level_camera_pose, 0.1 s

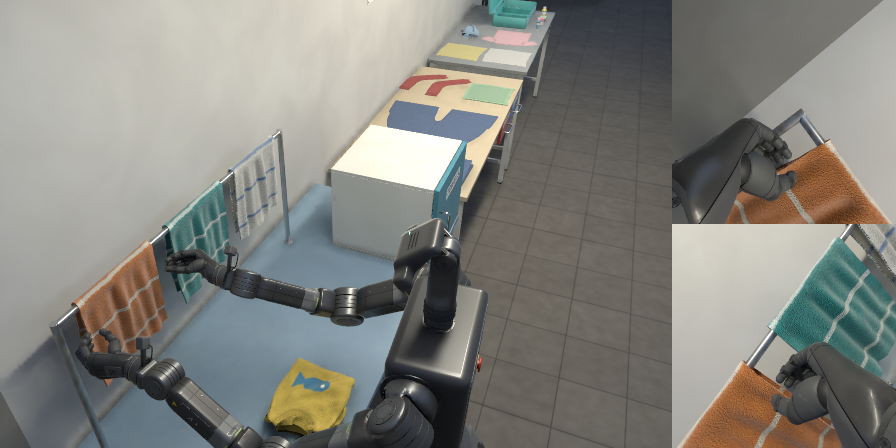R -466 992 1216, -98 0 -20, -20 0 98, 16, tips 15 32 124, 21 63 125, 4 64 125, -12 64 122, -27 67 110. L -582 994 958, -49 0 87, 87 0 49, 17, tips 15 -32 124, 21 -63 125, 4 -64 125, -12 -64 122, -28 -66 109. Base. Camera 1439, -1 58 82, 100 2 0
R383748554402500480480500598016t500500500i500500500m500500500r500500500l500500500 L355748490451500587587500549017t500500500i500500500m500500500r500500500l500500500 B500500500

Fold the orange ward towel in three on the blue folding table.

R381747554402500481481500598017t500499501l500499500 L353748492450500586586500550018t500501500i500499500m500499500
